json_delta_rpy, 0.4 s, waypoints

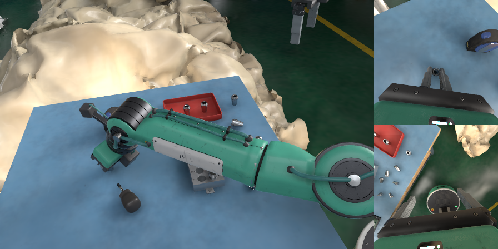R 603 27 219, 0 0 -100, 0 -100 0, 110. L 872 520 26, 56 0 -83, -1 -100 -1, 19. Camera 388 816 545, 49 -61 -62, -82 -57 -7

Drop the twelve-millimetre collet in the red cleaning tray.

{"right": {"position": {"x": -0.1, "y": 0.1, "z": 0.1}, "rotation": {"roll": 0.1, "pitch": -0.1, "yaw": 0.0}}, "left": {"position": {"x": -0.5, "y": -0.1, "z": 28.0}, "rotation": {"roll": 0.1, "pitch": -0.1, "yaw": 0.0}, "grip": 0.00}}
